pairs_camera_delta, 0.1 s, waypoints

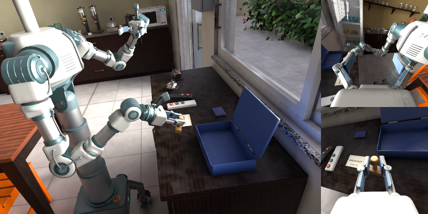R 78 51 852, 85 19 50, 28 63 -72, 25. L -144 -351 977, -19 57 -80, -98 -8 18, 96. Camera 582, -12 -86 -50

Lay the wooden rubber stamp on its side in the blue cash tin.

R: position x=+10 y=-5 z=-7 rotation rx=+2.1 ry=+0.2 rz=+5.1 grip=-9 | L: position x=+0 y=+0 z=-1 rotation rx=+0.0 ry=+0.0 rz=+0.0
